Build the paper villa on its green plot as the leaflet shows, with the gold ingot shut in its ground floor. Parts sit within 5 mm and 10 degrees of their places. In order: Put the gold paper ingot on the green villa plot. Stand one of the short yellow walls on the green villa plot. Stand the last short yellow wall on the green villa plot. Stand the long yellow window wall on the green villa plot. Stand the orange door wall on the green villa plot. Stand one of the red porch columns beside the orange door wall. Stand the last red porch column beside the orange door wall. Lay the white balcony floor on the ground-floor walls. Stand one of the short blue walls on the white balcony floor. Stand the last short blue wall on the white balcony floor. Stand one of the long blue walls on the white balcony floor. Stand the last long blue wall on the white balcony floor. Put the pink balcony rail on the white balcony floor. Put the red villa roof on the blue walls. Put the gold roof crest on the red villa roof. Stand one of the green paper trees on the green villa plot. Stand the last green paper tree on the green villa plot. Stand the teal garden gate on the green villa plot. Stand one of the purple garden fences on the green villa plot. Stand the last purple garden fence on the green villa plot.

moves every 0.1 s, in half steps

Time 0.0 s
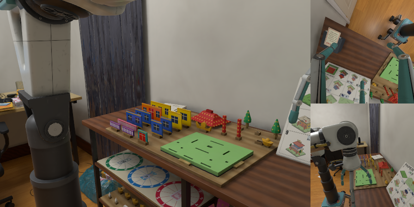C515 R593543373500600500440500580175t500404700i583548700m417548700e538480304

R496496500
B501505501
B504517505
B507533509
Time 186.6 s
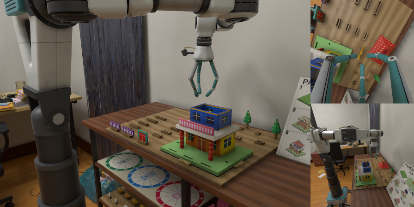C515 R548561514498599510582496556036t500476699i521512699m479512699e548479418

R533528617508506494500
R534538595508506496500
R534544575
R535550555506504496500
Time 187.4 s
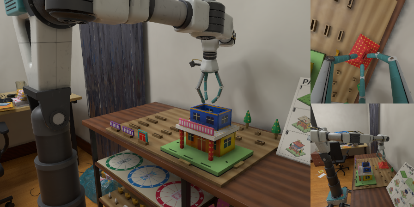C515 R561577539501599516585491552036t500476699i521512699m479512699e535490442

R525538523
R516524514
R506514508502500498500
R500506502
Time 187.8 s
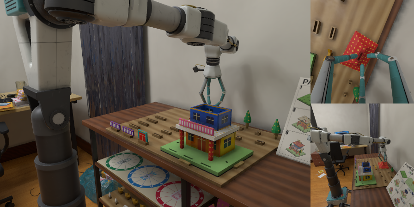C515 R565582542501599517585490552036t500476699i521512699m479512699e530494448

hold
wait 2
R496498500
hold
hold
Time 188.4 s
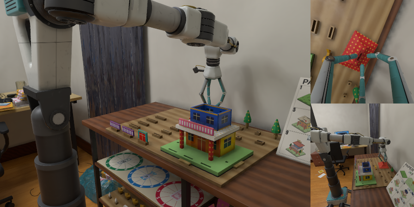C515 R565583542501598517585490552036t500476699i521512699m479512699e530494448

hold
R496510498
R494522498
R494532498
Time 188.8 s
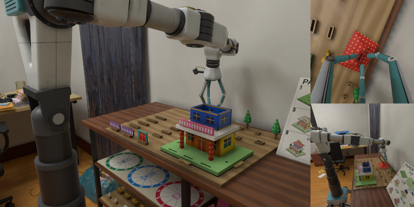C515 R565585542501598517585490552036t500476699i521512699m479512699e530495448

R496530500
R496520500500500498500
hold
hold
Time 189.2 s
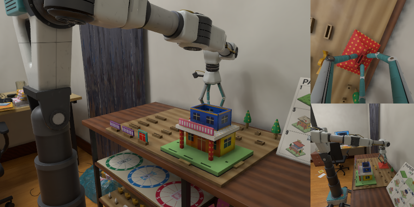C515 R565589542502598517585489552036t500476699i521512699m479512699e528498449

R496498498t500503500i498499500m502499500
Rt500505500i496498500m504498500
hold
Rt500505500i497498500m504498500
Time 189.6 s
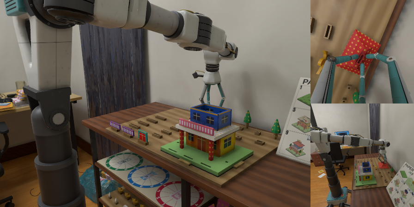C515 R565589542502598517585489552027t500480699i517510699m483510699e528498449

Rt500505500i497498500m504498500
Rt500505500i497498500m504498500
Rt500505500i497498500m504498500
Rt500500499i496498500m504497500
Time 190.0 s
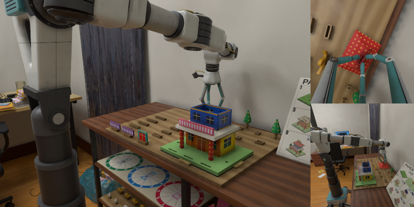C515 R565589542502598517585489552019t500485700i515509699m487509700e528498449

Rt500499500m504497500
Ri496497500m504496500
Ri496497500m504497500
Rm504496500
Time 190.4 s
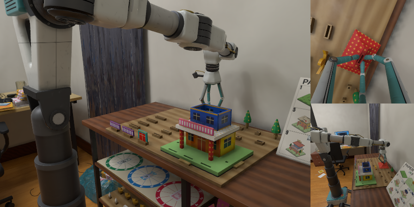C515 R565589542502598517585489552015t500483700i511506700m490507700e528498449

Ri496497500m505496500
Ri495497500m505496500
Rm506495499
Ri495496500
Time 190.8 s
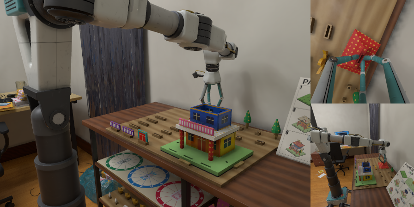C515 R565589542502598517585489552010t500482700i507505700m495505701e528498449

Rt500503499i497498499m503496498
Rt500508497i493495496m508493496
Rt500512496i488492494m513491494
Rt500513496i486491493m515489493
Rm514489493
Rm513489493
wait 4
R496498498
hold
hold
R496482498
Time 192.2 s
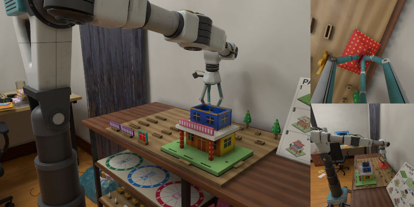C515 R565589542502598517585489552007t500483699i506504699m497505699e529498449

R494464496
R488438492
R482418486
R475394479500498500500
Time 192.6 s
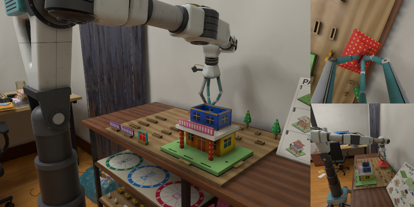C515 R563580541502598517585489552006t500483699i505504699m497504699e533493445

R471380473
R467376455500496502500
R468384437500496502500
R470404411500494502500
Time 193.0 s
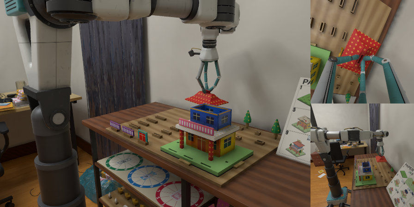C515 R559560533502598518584489553006t500483699i505504699m497504699e541482434

R473424391498494500500
R475442377498494500500
R477452371498494502500
R477458369498494502500
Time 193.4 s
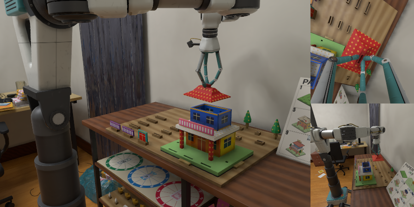C515 R555551513502598518582488556006t500483699i505504699m497504699e550476414

R479460369498492502500e525478373
R477458369
R477458371498492502500
R477458369498494502500
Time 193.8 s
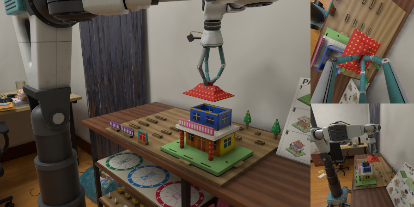C515 R552544491501598518580489559006t500483699i505504699m497504699e553472392

R479460371498492502500
R479464373
R479472381498494500500
R483494404498494500500
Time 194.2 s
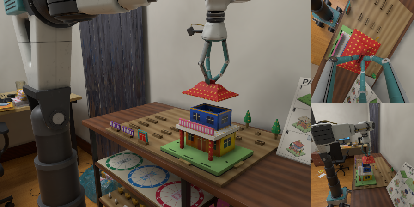C515 R549539471500598518577489562006t500483699i505504699m497504699e551471372

R486518432
R491532460
R494532482
R496522494
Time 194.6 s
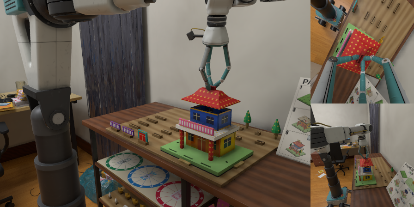C515 R548544463500599517576489564006t500483699i505504699m497504699e550473363

R496514498
R496508500
R496504500
hold
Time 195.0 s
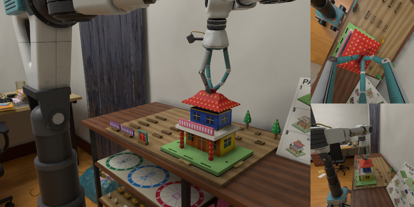C515 R548546463500599517576489564006t500483699i505504699m497504699e550474363

hold
hold
R496498500
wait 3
R498498502
hold
hold
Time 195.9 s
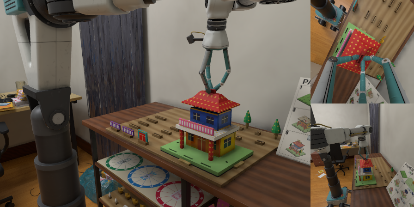C515 R548546463500599517576489564006t500483699i505504699m497504699e550474363

R496498502
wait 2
R496500502498502498500
R496504504496504496500
R496506504
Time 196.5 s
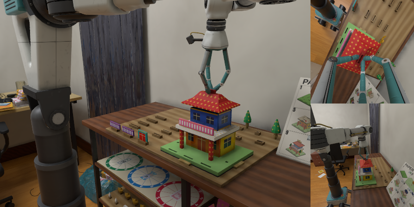C515 R548546464500599516577489563006t500483699i505504699m497504699e550474364

R498506502
R498506500498500498500
R496508500
R496508500
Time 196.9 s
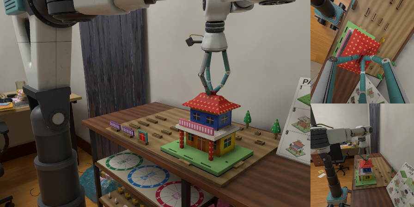C515 R548548464502599515577489563006t500483699i505504699m497504699e550474365

R496508500
R496506500
hold
hold
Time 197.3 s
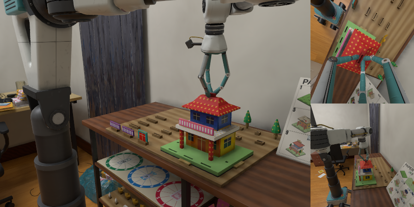C515 R548550464502599515577489563006t500483699i505504699m497504699e550475365

hold
hold
R498500500e500496492
R498502500t500509497i490494495m510492495
Rt500503499i497498499m503497499
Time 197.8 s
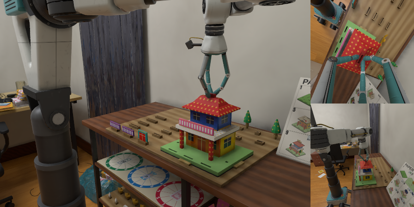C515 R548550464502599515577489563007t500483699i506504699m497504699e550474365

Rt500499500i501500500m499500500
Rt500499500i501501500m499501500
Rt500498500i502501500m498501500
Rt500498500i502501500m498501500
Rt500494500i506503500m494503500
Rt500491500i512506500m486506500
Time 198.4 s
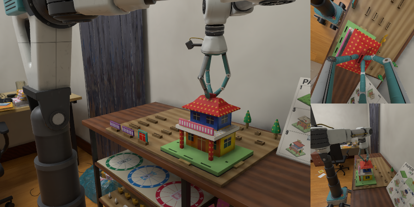C515 R548550464502599515577489563015t500479700i509506700m493506700e550474365

Rt500494500
Rt500499500
Rt500503500m497501500
Rt500504500
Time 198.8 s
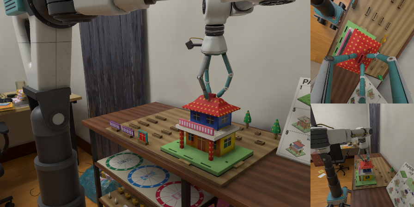C515 R548550464502599515577489563035t500474700i520511700m481512700e550474365

Rt500503500
hold
hold
R496480504
R498466510498500500500
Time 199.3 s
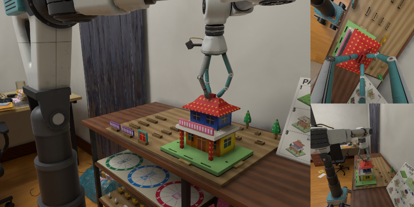C515 R548550464502599515577489563033t500477700i520511700m481512700e550474365

R499458538496500502500
R500468568492500502500t500503500i497498500m502498500
R503494600490498502500t500504499i495497498m505497498
R505522620490498502500t500512497i484491495m516491495
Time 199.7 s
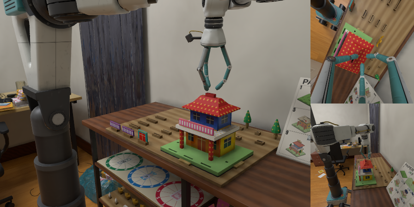C515 R549545472501599511577492563028t500479699i517510699m483510699e552472376

R505540628490498502500t500502499i497498499m503498499
R505550630490500502500t500508498i490494497m509495497e496514648
R505552628490500502500t500495502i508505503m492505503
R505554624490498502500t500496502
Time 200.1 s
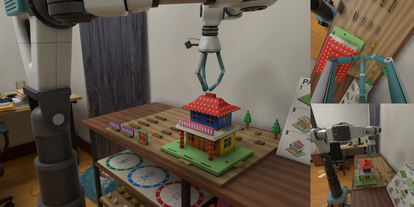C515 R550553493499600504577498564009t500487697i508505697m491505696e552474402

R503558606492498502500
R502566584494498500500
R501570556496500500500
R501574536m499500500
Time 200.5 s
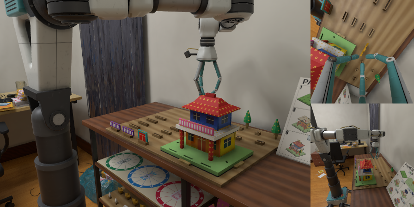C515 R551563509497600499576503565025t500481700i516510699m484510699e547480421

R499574520498500500500
R498578508
R498578504
R496576500
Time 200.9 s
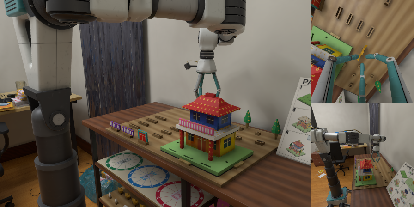C515 R551576511497600498576504565026t500481700i516510699m483510699e545486425

R498564500500500500500
R498548500
R498530500
R496516500
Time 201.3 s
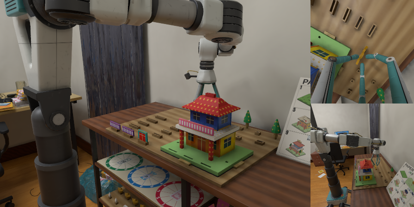C515 R551586511496600498576504565026t500481700i516510699m483510699e544492426

R496506500
R496502500
hold
R498500500
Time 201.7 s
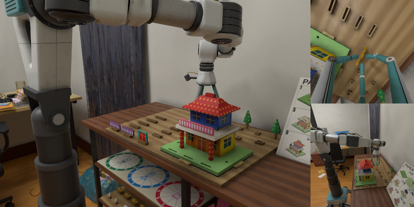C515 R551587511497600498576504565026t500481700i516510699m483510699e544492427

hold
hold
R496498500
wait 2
R498514500498500498500
R498530500
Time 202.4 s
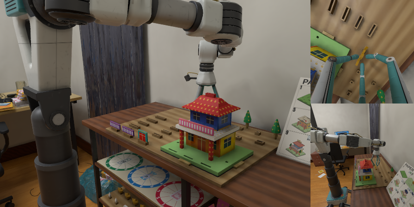C515 R551588511497600498576504565026t500481700i516510699m483510699e544492427

R498542500
R498540500
R498526500
hold
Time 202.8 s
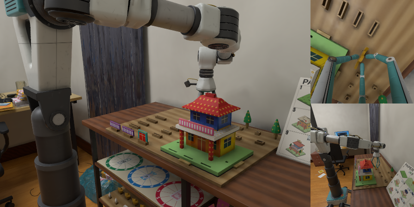C515 R551594511497600497576504565026t500481700i516510699m483510699e542496428

hold
Rt500503500i498499500m502499500
Rt500505500i496497500m504498500
Rt500505500
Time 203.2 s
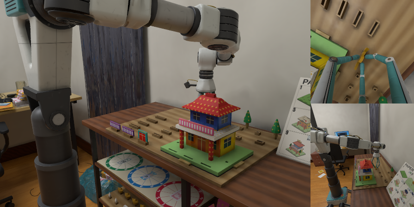C515 R551595511497600497576504565019t500485700i514508699m486508699e542496428

Rt500505500i496498500m504498500
Rt500505500i496498500m504498500
Rt500505500i496498500m504498500
Rt500500499i500499500m504497500
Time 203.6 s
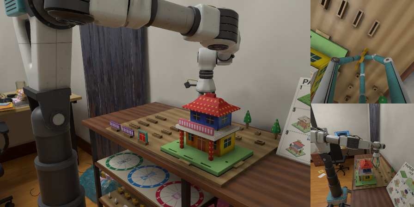C515 R551595511497600497576504565012t500488700i511507700m489507700e542496428

Rm504497500
Rm505496500
Rm505496500
Rt500500501m505496499
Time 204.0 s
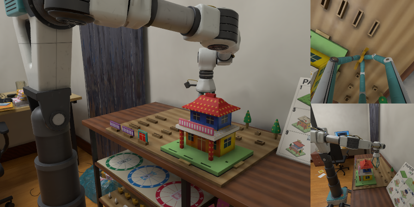C515 R551595511497600497576504565011t500486699i511506700m493505701e542496428

Rt500501500i498499500m503497499
Rt500506498i493496497m507495496
Rt500510497i489494496m510493495
Rt500509497m510493495
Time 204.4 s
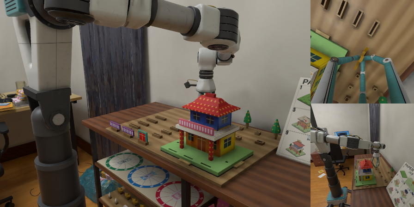C515 R551595511497600497576504565005t500487699i507505698m496505699e542496428

Rt500509497m508492496
Ri495495498
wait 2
R498482500
R498464500
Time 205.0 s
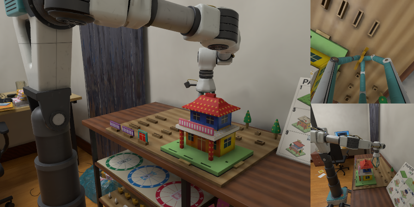C515 R551594511497600497576504565005t500487699i507505698m496504699e542496428

R498436500
R496414498
R496388498m507491496
R496372494
